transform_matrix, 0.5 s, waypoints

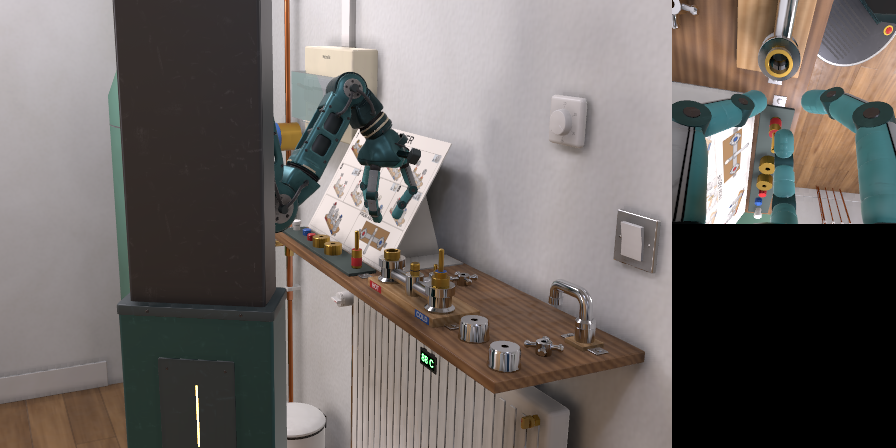R 274 -246 1101, -1 -1 -100, -20 98 -1, 35, tips 0 -26 152, 22 13 153, -22 13 152. Base. Camera -1248 -334 1458, 96 11 -24, 12 -99 0
matrix: -0.981 -0.196 -0.012 0.274 -0.196 0.981 -0.009 -0.246 0.013 -0.006 -1.000 1.101; gripper: 0.035; thumb: 0.000 -0.026 0.152; index: 0.022 0.013 0.153; middle: -0.022 0.013 0.152
base: 0.000 0.000 0.000

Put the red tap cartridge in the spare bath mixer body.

matrix: -0.878 -0.478 0.000 0.363 -0.478 0.878 -0.002 -0.187 0.001 -0.002 -1.000 1.088; index: 0.022 0.013 0.152; middle: -0.023 0.013 0.152
